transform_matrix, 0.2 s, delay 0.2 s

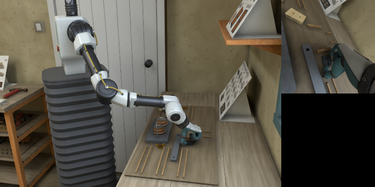R 437 -522 811, 0 0 -100, 98 18 0, 28, tips 16 17 107, 16 77 108, 6 44 66, -10 40 59, -21 40 54. Base. Camera -143 -1591 1486, 28 90 -32, 95 -31 -4
matrix: -0.181 0.984 0.003 0.437 0.984 0.181 0.001 -0.522 0.000 0.003 -1.000 0.811; gripper: 0.028; thumb: 0.016 0.017 0.107; index: 0.016 0.077 0.108; middle: 0.006 0.044 0.066; ring: -0.010 0.040 0.059; little: -0.021 0.040 0.054
base: 0.000 0.000 0.000

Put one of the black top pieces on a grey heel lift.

matrix: -0.197 0.980 0.002 0.436 0.980 0.197 0.002 -0.521 0.001 0.003 -1.000 0.834; gripper: 0.013; thumb: 0.017 0.022 0.105; index: 0.017 0.071 0.107; middle: 0.006 0.045 0.063; ring: -0.010 0.042 0.057; little: -0.021 0.041 0.051
